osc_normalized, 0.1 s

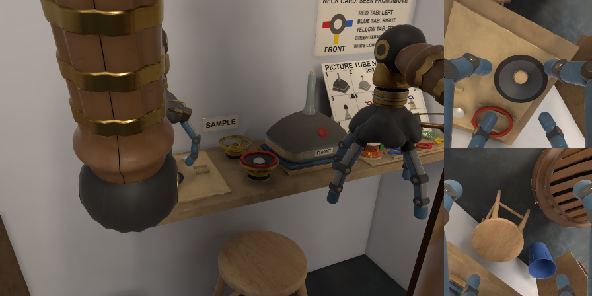R 313 -263 838, 0 0 -100, 0 100 0, 195, tips 0 -110 179, 109 0 179, 0 109 179, -109 0 179. L 610 128 852, 1 -1 -100, -92 39 -1, 105, tips 0 62 179, 62 0 179, 0 -62 179, -63 0 179. Camera -91 261 1180, 85 -36 -39, -40 -92 -2

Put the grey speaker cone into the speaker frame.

[0.000, 0.000, 0.000, 0.000, 0.000, 0.000, -1.00, 0.000, 0.000, 0.000, 0.000, 0.000, 0.000, 0.000, 0.000, 0.000, 0.000, 0.000, 0.000, -0.003, 0.007, -0.030, 0.000, 0.000, 0.000, -0.08, 0.000, 0.000, 0.000, 0.000, 0.000, 0.000, 0.000, 0.000, 0.000, 0.000, 0.000, 0.000]
